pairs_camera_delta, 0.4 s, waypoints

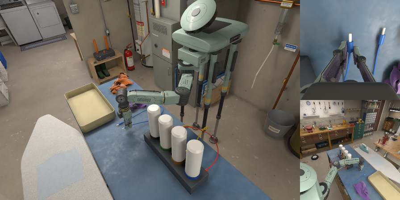R -148 168 1186, 6 78 62, -55 -49 67, 13. Base. Camera 922, -9 -77 -64

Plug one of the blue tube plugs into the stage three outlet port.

position x=+134 y=-67 z=-19 rotation rx=-18.0 ry=-5.0 rz=+7.2 grip=-13 | base forward=+0 left=+0 turn_left=+0.0
